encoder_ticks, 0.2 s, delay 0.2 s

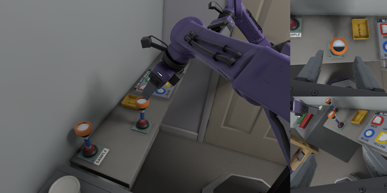R joints 148 119 71 135 -26 -92 -148, 354 -287 236, 47 73 -49, 61 -67 -43, 94. L joints 133 31 68 105 82 75 30, 528 43 188, 46 -18 -87, -36 -93 0, 61. Torso joints 585. Base. Camera 436 521 518, 19 -78 -59, -97 -23 -1
3732,3398,2852,3588,1750,996,361,94,3560,2401,2820,3245,2980,2901,2384,61,585,0,0,2048

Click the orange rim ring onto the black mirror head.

3732,3399,2853,3589,1750,997,361,94,3574,2411,2824,3259,2986,2915,2380,61,585,0,0,2048
